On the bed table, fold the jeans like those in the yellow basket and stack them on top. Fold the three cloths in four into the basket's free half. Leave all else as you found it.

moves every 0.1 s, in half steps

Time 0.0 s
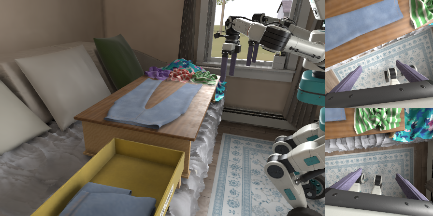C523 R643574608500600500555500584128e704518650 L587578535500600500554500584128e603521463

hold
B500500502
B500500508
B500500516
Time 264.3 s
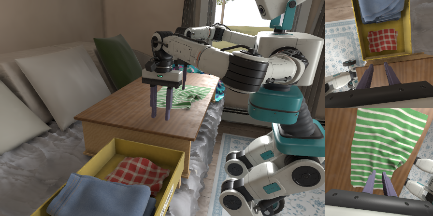C523 R526591530500600499599500484024e578526583 L502589437498600501405498531040e549531376

R515496562500506498500 L509502561500500498500
R516496564500506500505 L509500563
R518498568500506500500 L510500565
R519498573502506500503 L511500569500500500500e469486545
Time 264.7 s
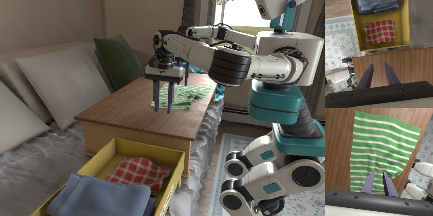C523 R530590544499600499598500479032e585526594 L504590451499600501405499531040e542530384

R520498577502506498500 L510500575e468484551
R522498579500506498503 L510500577500500498500e467490557
R521498583500506500500 L511500581e468492561
R522498588500506500500 L513500584e472488564
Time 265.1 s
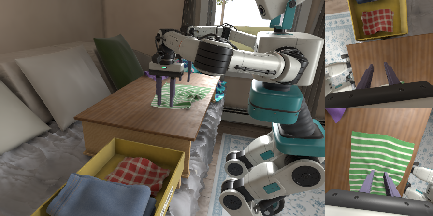C523 R535590562499600499597500474035e596527604 L507589469500600500405500531040e535527397

R524498592500506500500 L512500588
R525500596500506498505 L511500592500500500500
R524500600502506498500e553500530 L513500596
R523500596502506500500 L514500590
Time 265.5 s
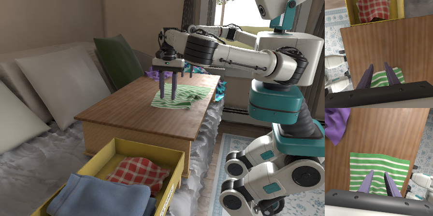C523 R540590584500600499595500470040e608528612 L509590489500600499405501531040e529525415

R516498558 L510500557
R507500520
hold
hold
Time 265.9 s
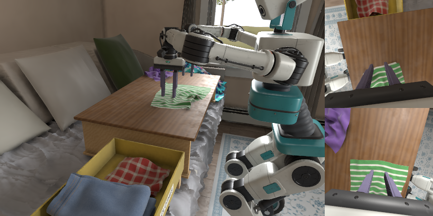C523 R541590589499600499595500469040e612529614 L510590494500600500405500530040e528525421

R475510512500498498500 L486510518500496500500
R449520521500496498500 L471520533500492500500
R440526525 L466524538500490500500
R442522528502496500500 L468522539500490500500
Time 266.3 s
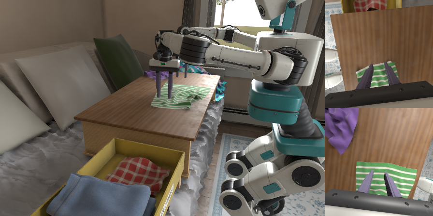C523 R531594594501600499596499471040e605530611 L505593501501600500403501525040e527527428

R444520528 L468522539502492500500
R442522528502496502500 L468522539502492500500e502504543
R442522528502496502500 L468522539502490502500e501508549
R447520525502496500500 L471518537500490502500e505510548
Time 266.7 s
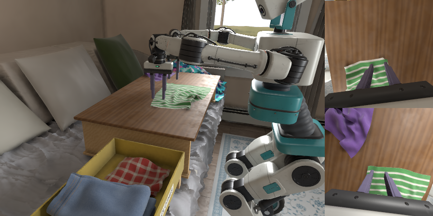C523 R519598600501600500597499474040e594532604 L498598509501600500402501518040e527529439

R467512514 L482514521e505506529
L493504507e501506506
R498496502 Le498504498
R498500500500500502500
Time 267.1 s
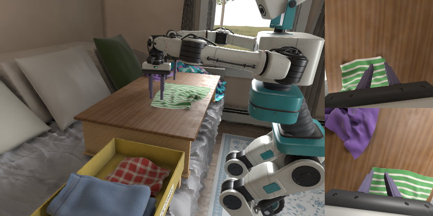C523 R516599601501600500597499475040e590533600 L496599511500600500401500516040e528531443

hold
R500502500 L500502500
R500514502 L500514500
R500530502 L500530500500498500500
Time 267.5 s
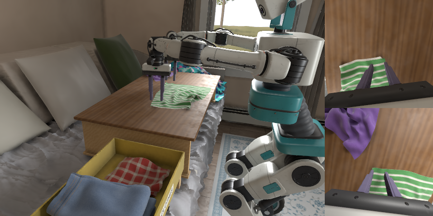C523 R516602601500600500597500475040e590534601 L496602511500600500401500516040e528532443

R500536502 L500538500
R500534500500500502500 L500534500
R500520500 L500520500502500502500
hold
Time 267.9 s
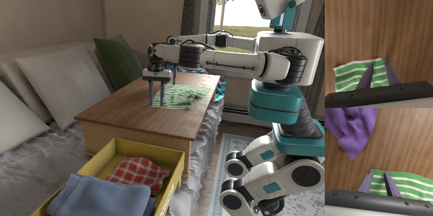C523 R516607601500600500597500475040e591537601 L496607511500600501401499516040e527535443

L500500500500500500500
L500500500
hold
R500502500
R500506500 L500504500
R500508500 L500506500
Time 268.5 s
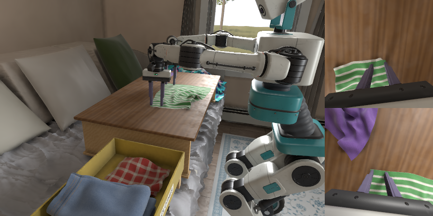C523 R516607601500600500597500475040e591537601 L496608511500600501401500516040e527535442

R500510500 L500506500
R500512500 L500508500
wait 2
L500510500
R500510500500500500495 L500510500500500500495
hold
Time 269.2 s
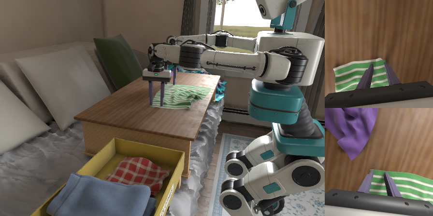C523 R516608601500600500597500475040e591537601 L496608511499600501401499516040e527535443

R500512500
hold
L498508500500500500497
hold
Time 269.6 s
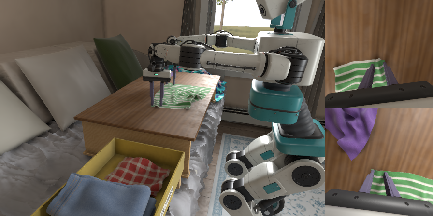C523 R516608601500600500597500475035e591537601 L496608511499600501401499516033e527535442

R500510500500500500495 L498510500500500500497
hold
R498510502500500500497
hold
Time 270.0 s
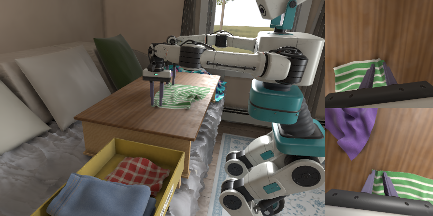C523 R516608601500600500597500475028e591537601 L496608511499600501401499516030e527535442

R500512500500500500497 L500510500498500500495
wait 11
L500512500
hold
L500510500
hold
hold
hold
L500512500
hold
hold
L500510500
hold
hold
hold
L500512500
hold
L500510500
hold
R500514500
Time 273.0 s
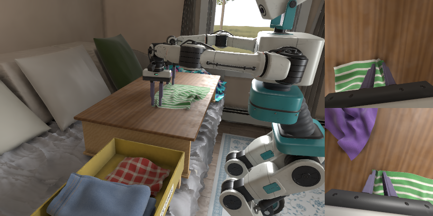C523 R516608601500600500597500475025e591537601 L496608511499600500401499516025e527535443

L500512500
R500512500
hold
L500510500
hold
hold
L500512500
hold
L500510500
hold
hold
L500512500
hold
hold
L500510500
R500514500
hold
R500512500 L500512500
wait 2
R500512500498500500495 L500510500500500498495
hold
R500514500500500500500 L500512500500500500495
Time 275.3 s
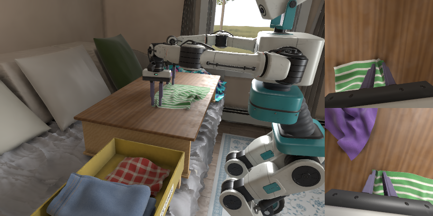C523 R516608601500600500597500475025e591537601 L496608511500600500401500515025e527536443

hold
R500512502 L500512500500500500497
hold
R500512502500500500495 L500510500500500498497
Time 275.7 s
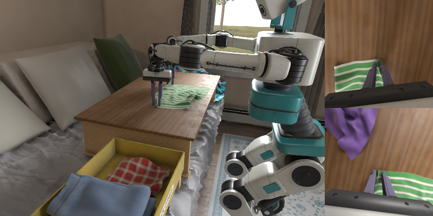C523 R516608601500600500597500475020e591537601 L496608511499600501401499516018e527535443

hold
R500512502500500500497
L500512500
R500510502500500500497 L500512500500500500495
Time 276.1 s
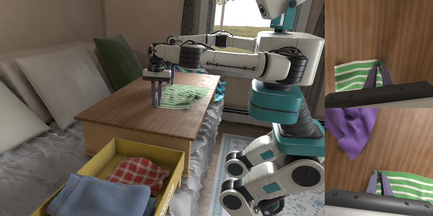C523 R516608601499600500597500475013e591537601 L496608511499600501401499516015e527536443

hold
R500512502 L500510498498500498497
hold
R500512502500500500497
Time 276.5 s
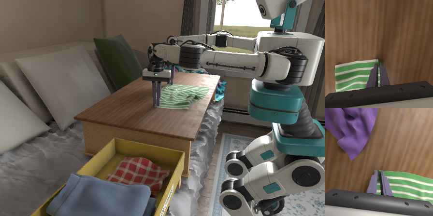C523 R516608601499600500597501475011e591537601 L496608511500600500401500516007e527536443

L500512500500500500500
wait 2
R500510500
L500510498
hold
R500512500
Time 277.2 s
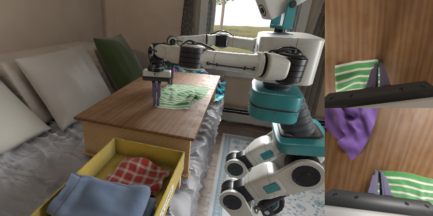C523 R516608601499600500597501475007e591537601 L496608511499600501401499515007e527536443

hold
L500512500
R500510500
hold
hold
R500512500 L500510498
hold
hold
R500510500
L500512500
hold
hold
hold
R500512500 L500510498
hold
hold
L500512500
R500510500
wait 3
R500512500 L500510498
hold
hold
R500510500 L500512500
hold
hold
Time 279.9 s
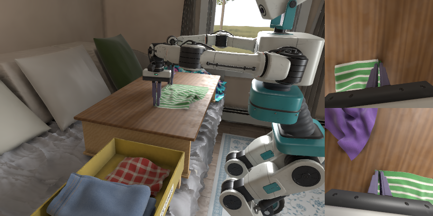C523 R516608601499600500597501475007e591537601 L496608511499600501401499516007e527536443

hold
R500512500
hold
hold
hold
R500510500
hold
L500510498
hold
R500512500
L500512500
R500510500
hold
hold
R500512500
hold
L500510498
R500510500
L500512500
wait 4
L500510498
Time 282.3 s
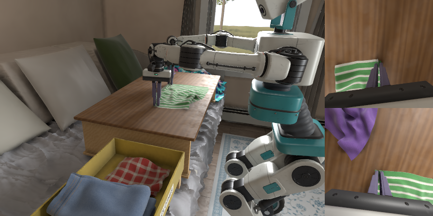C523 R516608601499600500597501475007e591537601 L496608511499600501401499515007e527536443

R500510500498500498500 L500508498498500498500
R500506500 L500506500
R500502500 L500502498
R502494498500500498495 L501492496
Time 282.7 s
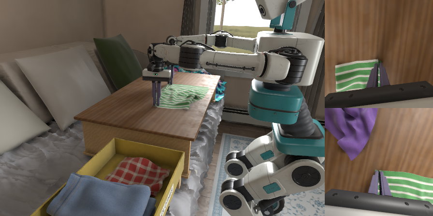C523 R516607601500600500597500475005e591537601 L496607511500600500401500515006e527536443

R505482497 L499482496500502500495
R505468493 L499468494
R508460489 L500460490500504500500
R508466487500502502500 L500466490
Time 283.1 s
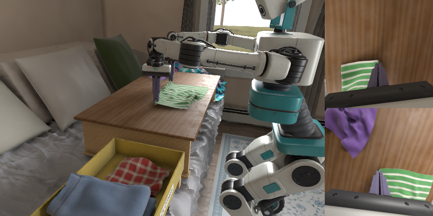C523 R517600599500600500597500474002e592534602 L496600509500600500402500518002e527533441

L501484494
hold
hold
R500500500
L500500500
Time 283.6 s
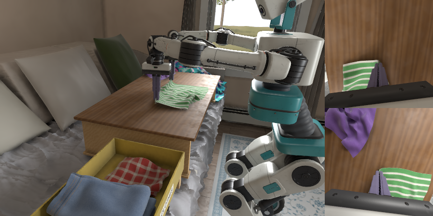C523 R517599599500600500597500474002e593533602 L496599509500600500402500518002e527532441

R500496498 L500496498
R507476487502502502500 L500476488502502502500
R513452476503502507500 L500454476501504506500
R518442471503502507500 L504442468503506507500
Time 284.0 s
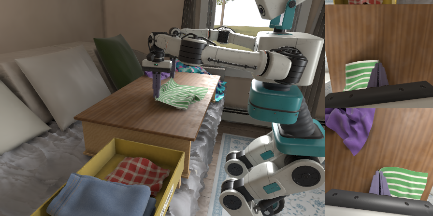C523 R519594596497600501596503473002e595531604 L496594506498600501402498519002e527529437

R520444469501502504500 L508444467501506506500
R520444467499502504500 L510446467501506504500
R522444468501502506500 L512444470501506504500
R524446468501502506500 L514446468501504506500e509468461
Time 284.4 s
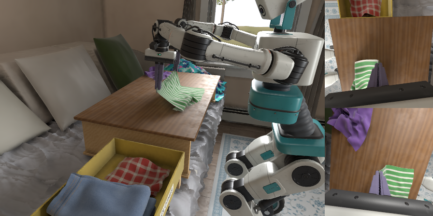C523 R523581589492600502596508472002e600525607 L498581499493600503403493524002e528524427

R526446468501502504500 L516448468501504506500
R530448469501502504500 L518448469501504506500
R531448467501500504500 L520448469501502504500
R533448467501500504500 L524448470501502504500
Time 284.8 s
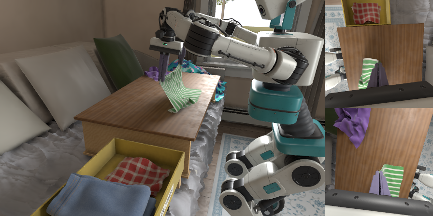C523 R530569582488599504595513471002e605520608 L502569492488599504404487526002e531518418

R535450466501502504500 L527450466501502504500
R537450464501502504500 L531450465501502504500
R539448465501500504500 L535450466499502504500
R543450465501500504500e520472500 L537450466499502506500e523468466
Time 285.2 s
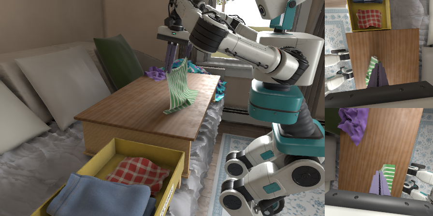C523 R538558574484599505594517470002e609516609 L509558484484599505405483527002e534513410

R543452465501500504500e522470500 L541450465501502506500e532458461
R545450464501500504500 L543450463501502504500e534460458
R547452464501500504500 L546452462501502504500e538458460
R550452463501500504500e527464495 L550452463499502504500e546454460
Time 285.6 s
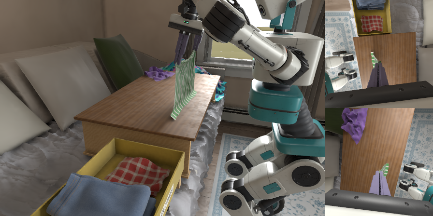C523 R548547566479598507593522470002e613509609 L518547476479598507407478529002e542504401

R554452463501502504500e530458491 L554452463501502504500e552454461
R556454462501502504500e530460489 L556452462501502504500e552462461
R551458465501500504500e533458488 L553456465501502504500e552466463
R530474479e524472490 L532474480e534478480
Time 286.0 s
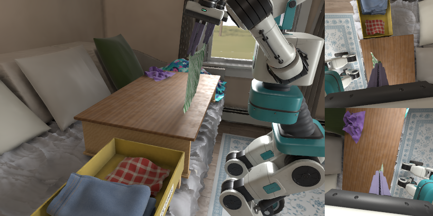C523 R560537558475597508592526470002e620500606 L531537468475596509408474530002e553496392

R510492492 L511492494
L498502500
hold
hold
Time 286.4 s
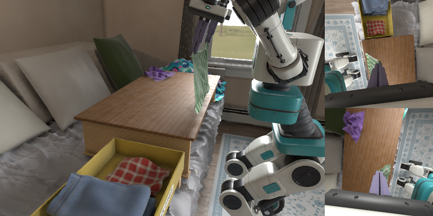C523 R561536557476597508592525470002e621498606 L532536467476597508408474530002e555495391

hold
hold
hold
hold
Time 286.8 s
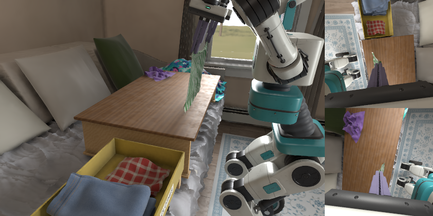C523 R561536557476597508592526470002e621498606 L532536467475597508408474530002e555495391

hold
hold
hold
hold
